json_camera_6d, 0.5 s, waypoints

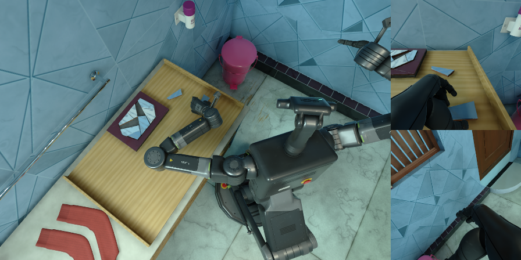R 630 -344 884, -18 -54 82, 96 7 25, 96, tips 15 -12 123, 21 106 124, 4 106 125, -13 107 122, -28 104 102. L 38 -156 1173, 26 -28 92, 92 35 -16, 35, tips 15 -13 124, 15 -81 125, 7 -44 74, -9 -40 66, -22 -39 59. Base. Camera 1103, -3 -33 -94
{"right": {"position": [0.630, -0.344, 0.884], "rotation": [0.198, -0.840, -0.505, 0.964, 0.074, 0.255], "gripper": 0.096, "thumb": [0.015, -0.012, 0.123], "index": [0.021, 0.106, 0.124], "middle": [0.004, 0.106, 0.125], "ring": [-0.013, 0.107, 0.122], "little": [-0.028, 0.104, 0.102]}, "left": {"position": [0.038, -0.156, 1.173], "rotation": [0.278, -0.895, -0.348, 0.925, 0.348, -0.156], "gripper": 0.035, "thumb": [0.015, -0.013, 0.124], "index": [0.015, -0.081, 0.125], "middle": [0.007, -0.044, 0.074], "ring": [-0.009, -0.040, 0.066], "little": [-0.022, -0.039, 0.059]}, "base": [0.000, 0.000, 0.000]}

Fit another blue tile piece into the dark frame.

{"right": {"position": [0.629, -0.343, 0.884], "rotation": [0.198, -0.840, -0.505, 0.964, 0.074, 0.255], "gripper": 0.096, "thumb": [0.015, -0.012, 0.123], "index": [0.021, 0.106, 0.124], "middle": [0.004, 0.106, 0.125], "ring": [-0.013, 0.107, 0.122], "little": [-0.028, 0.104, 0.102]}, "left": {"position": [0.036, -0.153, 1.178], "rotation": [0.280, -0.896, -0.345, 0.925, 0.348, -0.154], "gripper": 0.027, "thumb": [0.015, -0.016, 0.124], "index": [0.015, -0.077, 0.125], "middle": [0.007, -0.044, 0.073], "ring": [-0.009, -0.040, 0.066], "little": [-0.021, -0.039, 0.059]}, "base": [0.000, 0.000, 0.000]}
